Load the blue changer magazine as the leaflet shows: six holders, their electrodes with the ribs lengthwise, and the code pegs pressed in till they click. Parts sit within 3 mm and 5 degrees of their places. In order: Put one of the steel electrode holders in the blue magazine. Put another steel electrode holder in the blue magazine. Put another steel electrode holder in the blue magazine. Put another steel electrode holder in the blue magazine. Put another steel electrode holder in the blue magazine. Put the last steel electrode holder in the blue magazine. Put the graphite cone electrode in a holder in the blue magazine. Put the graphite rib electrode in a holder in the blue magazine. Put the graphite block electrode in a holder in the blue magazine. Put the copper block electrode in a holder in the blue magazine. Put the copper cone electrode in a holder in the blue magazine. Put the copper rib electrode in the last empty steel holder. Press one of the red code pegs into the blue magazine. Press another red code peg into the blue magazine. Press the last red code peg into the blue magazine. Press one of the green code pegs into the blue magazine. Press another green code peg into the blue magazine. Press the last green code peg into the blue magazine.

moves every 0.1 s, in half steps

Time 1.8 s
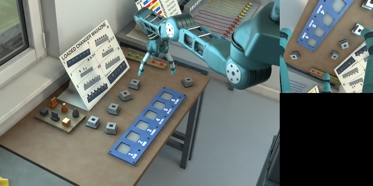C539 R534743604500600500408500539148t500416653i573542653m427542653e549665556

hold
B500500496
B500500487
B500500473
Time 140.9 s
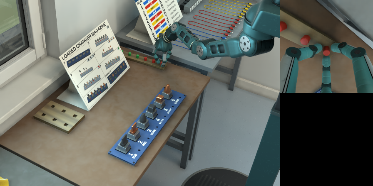C539 R551802700500600500592500461019t500482653i516509653m484509653e596736634

Rt500504498i494496497m506496497
Rt500502500i498499500m501499500
Rt500502500i501500500
Rt500505499i494497498m505497498
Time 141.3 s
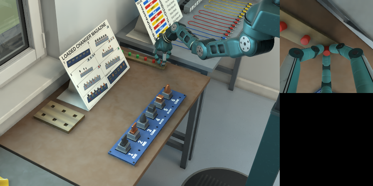C539 R551802700500600500592500461014t500485652i514508652m486508652e596736634

Rt500510495i486492492m513492492
Rt500513492i481489488m518490488
R500498500m517490490
R500494500i483490489
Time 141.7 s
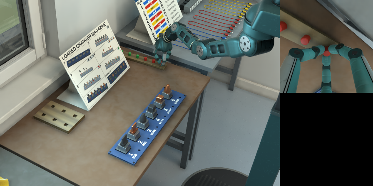C539 R551802700500600500592500462010t500487651i512507651m488507651e596736634

R500484500t500511494m516491491
R498474499
R498464492498498499500
R494460480498496499500
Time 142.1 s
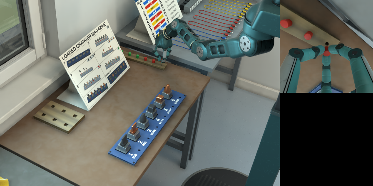C539 R551796699500600500593500462010t500487651i512507651m488507651e596737633

R491464450497488498500
R485468418493480496500
R485472395493474496500
R485474383496474495500
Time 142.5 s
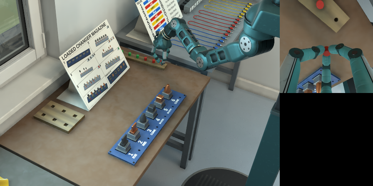C539 R548790685502600498596498474010t500487651i512507651m488507651e596745625

R488476375497476498500
R486476374499478502500
R486476374499478502500
R488476375499480502500
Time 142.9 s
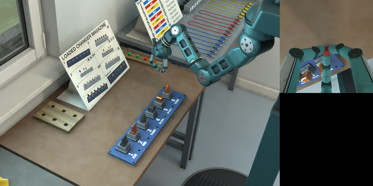C539 R546785659502600499599498490010t500487651i512507651m488507651e597756611

R490476376499478502500
R490478376497476501500
R491482374498476499500
R493488374498476499500
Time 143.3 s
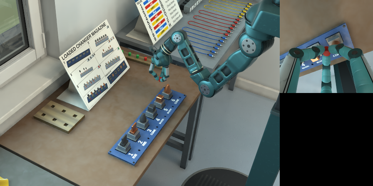C539 R544780630501600499600499508010t500487651i512507651m488507651e598762598

R496496373498478499500
R501502373498480499500
R503510373500480500500
R502518374499478502500
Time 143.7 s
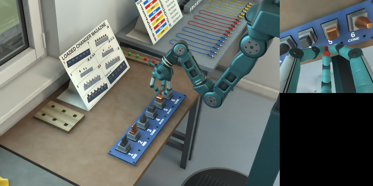C539 R544781604501600500597499523010t500487651i512507651m488507651e602767586

R496528377499474502500
R489538385499470502500
R480554396499468502500
R476564413497468501500
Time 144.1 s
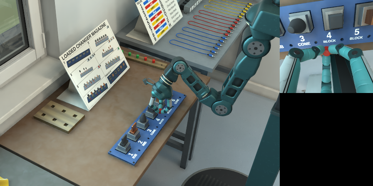C539 R542790581501600501590499543010t500487651i512507651m488507651e609769576

R480560441497476501500
R488550469499486502500
R495528490i483490489m516492491
R499510497
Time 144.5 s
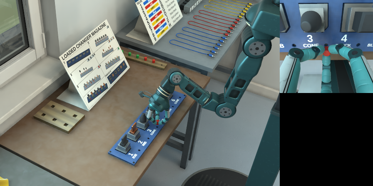C539 R540798575500600501586499551010t500487651i512507651m488507651e613770574

hold
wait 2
Rm516492491
R500506500m516492491
R500516500m516492491
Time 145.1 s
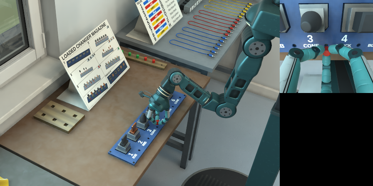C539 R540798575500600500586500551010t500487651i512507651m488507651e613770574

R501522498m516492491
R501522498m516492491
R500522500m516493491
R500522500i483490489m516493491
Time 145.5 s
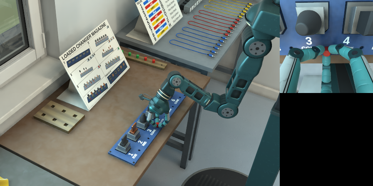C539 R540802575500600500586500551010t500487651i512507651m488507651e615770573

R500522500m516493491
R500520500m516493491
Rm516493492
Rm516493492
Rm516493492
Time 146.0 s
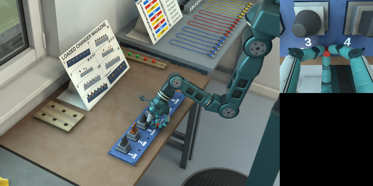C539 R540803575499600500586500551010t500487651i512507651m488507651e615770573

R499508502m516493492
R500500500m516493492
R500498500m516493492
R500498500m516493491
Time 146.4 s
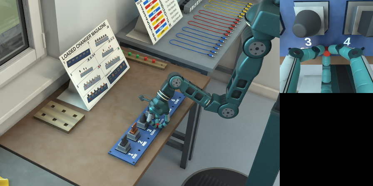C539 R540803575500600500586500551010t500487651i512507651m488507651e615771573

Rm516493491
Rm516493491
Rm516493491
Rt500506497i491495495m508496496
R497500501t500499500i499500500m501500500
Ri501500500m499500500
Rt500498500i501501500m499501500
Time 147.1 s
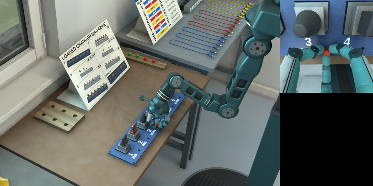C539 R540803575500600500586500551014t500485651i513508652m486508652e615770573

R499488502t500498500i501501500m499501500
R501466506t500497500i502501500m498501500
R504442524500508504500t500497500i503502500m497502500
R512426550499518506500t500497500
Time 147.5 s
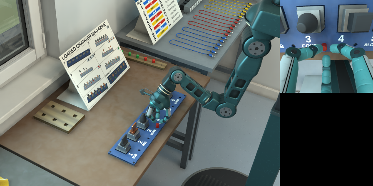C539 R540795578498600500588502547020t500482651i516509651m484509652e613770574

R514424579497526505500t500497501i503502501m497502501
R514436603497530498500t500497501
R502458619497532489500t500497501i502501501
R488480626496530479500m499501500
